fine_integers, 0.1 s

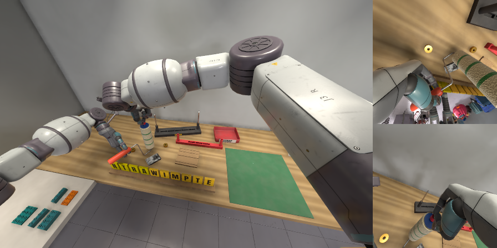R 767 145 1043, 9 0 -100, 85 -51 8, 0, tips 21 51 131, 29 63 133, 9 56 79. L 681 258 926, -75 -66 -6, -5 -4 100, 21, tips 22 -37 153, 30 -77 154, 7 -78 154. Base. Camera 202 -11 1450, 78 -10 -62, -13 -99 0
76682,14516,104308,26939,15259,1234,0,2143,5099,13079,2852,6324,13344,884,5603,7865,68083,25757,92634,15218,-6959,-6400,2060,2192,-3660,15309,3006,-7723,15449,650,-7798,15436,0,0,0

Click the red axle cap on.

76777,14439,104965,26907,15246,1112,46,2636,6687,12339,3137,4776,12452,885,5557,7834,68231,25810,92637,15210,-6932,-6432,561,2608,-6778,14203,2897,-5677,14711,663,-6608,14993,-5,-7,0
